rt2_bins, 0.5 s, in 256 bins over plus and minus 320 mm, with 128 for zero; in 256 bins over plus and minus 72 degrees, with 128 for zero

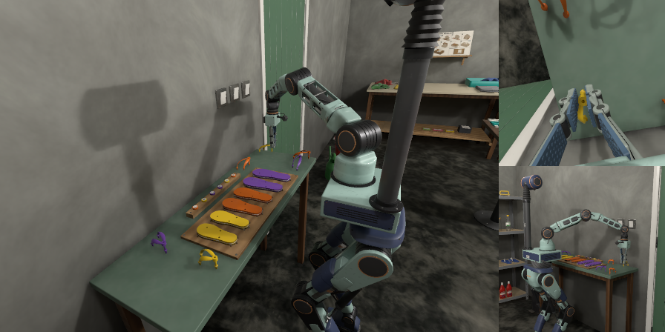R 523 -434 64, 0 1 -100, -8 100 1, 14. Base. Camera -40 858 612, 44 -78 -44, -88 -47 -6

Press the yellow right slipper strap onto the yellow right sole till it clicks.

0 125 184 135 128 128 196 254 128 128 128
